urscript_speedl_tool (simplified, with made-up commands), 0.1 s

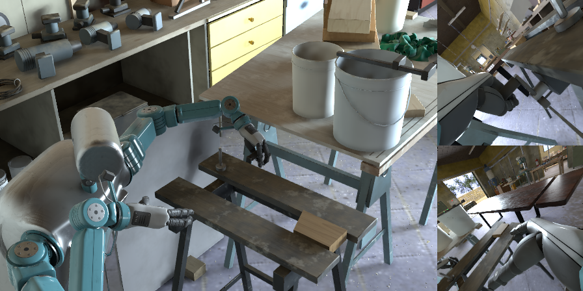R -158 890 1168, 28 43 86, 92 15 -37, 96, tips 15 -12 123, 21 106 124, 4 106 125. L 103 1147 1740, 22 95 -21, -62 31 72, 0, tips 14 -51 121, 23 -50 125, 4 -50 125. Camera 1899, -2 52 85, 100 4 0

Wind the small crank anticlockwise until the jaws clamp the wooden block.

right: speedl(in_tool([0.000, 0.000, 0.000, 0.00, 0.00, 0.00]), a=5)
right: rq_move(0)
right: set_thumb([0.000, 0.000, 0.000])
right: set_index([0.000, 0.000, 0.000])
right: set_middle([0.000, 0.000, 0.000])
left: speedl(in_tool([0.004, 0.024, 0.000, -0.03, -0.03, 0.03]), a=5)
left: rq_move(255)
left: set_thumb([0.002, 0.012, 0.000])
left: set_index([0.000, 0.000, 0.000])
left: set_middle([0.000, 0.000, 0.000])
